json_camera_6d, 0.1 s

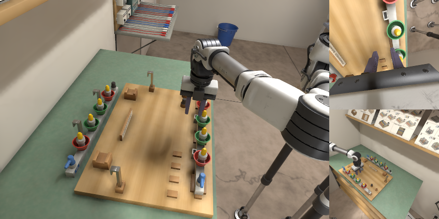R 99 5 806, -9 76 64, 99 15 -4, 33. Base. Camera 652, 9 -76 -64
{"arm": {"position": [0.099, 0.005, 0.806], "rotation": [0.132, -0.627, 0.768, 0.987, 0.154, -0.044], "gripper": 0.033}, "base": [0.000, 0.000, 0.000]}

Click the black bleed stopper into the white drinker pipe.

{"arm": {"position": [0.096, -0.024, 0.850], "rotation": [0.133, -0.629, 0.766, 0.987, 0.156, -0.043], "gripper": 0.033}, "base": [0.000, 0.000, 0.000]}
